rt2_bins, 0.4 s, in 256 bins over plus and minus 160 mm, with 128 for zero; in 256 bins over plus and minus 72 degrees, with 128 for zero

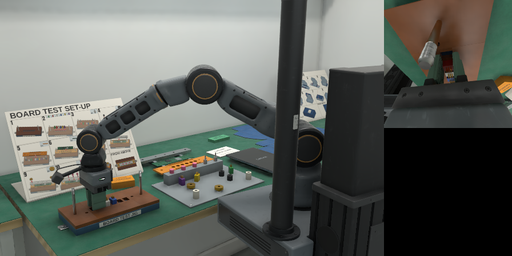R 328 507 846, 0 0 -100, 99 17 0, 21. Base. Camera -693 756 1322, 85 -47 -25, -48 -88 -1

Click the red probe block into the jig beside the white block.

0 128 128 121 128 128 128 228 128 128 128
